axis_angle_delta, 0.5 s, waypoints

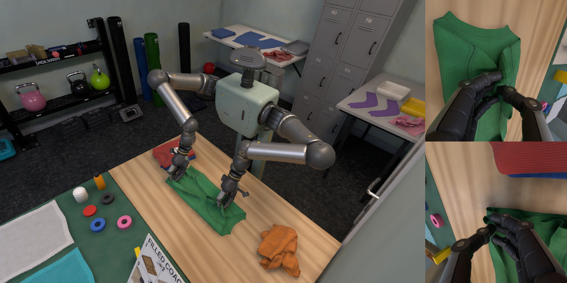R 525 -56 838, 48 0 -88, -88 5 -48, 0, tips 0 -10 145, 23 -1 144, 0 7 148, -23 -2 144. L 479 243 863, 48 -1 -88, 88 -3 48, 0, tips 0 10 144, 23 1 144, 0 -8 148, -23 3 144. Base. Camera 994 647 1824, -55 -51 -66, -70 71 3

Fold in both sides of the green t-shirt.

right position: -0.9 0.1 -0.6; rotation: 0.12 -0.99 0.02 3.3; thumb: 0.0 1.1 -0.5; index: 0.0 -0.1 -0.1; middle: 0.0 -1.0 -0.4; ring: 0.0 0.0 0.0
left position: -1.5 0.2 -2.0; rotation: 0.06 -1.00 0.00 3.0; gripper: 0.0; thumb: 0.0 -0.8 -0.4; index: 0.0 0.1 -0.1; middle: 0.0 1.1 -0.4; ring: 0.0 0.1 0.0
